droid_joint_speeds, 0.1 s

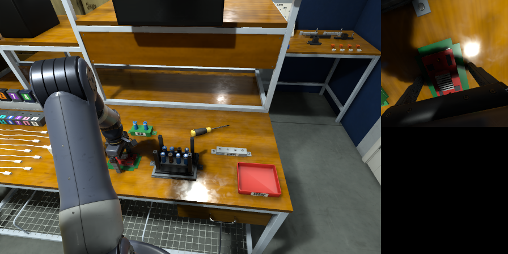R joints -22 52 85 1 43 -69, 499 184 13, 0 1 -100, -100 -1 0, 104. Torso joints 575. Base. Camera -9 -187 710, 72 11 -68, 13 -99 -3

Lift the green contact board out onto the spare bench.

[0.02, -0.28, 0.02, 0.00, 0.26, -0.02, 0.05, 0.001, 0.000, 0.000, 0.00]
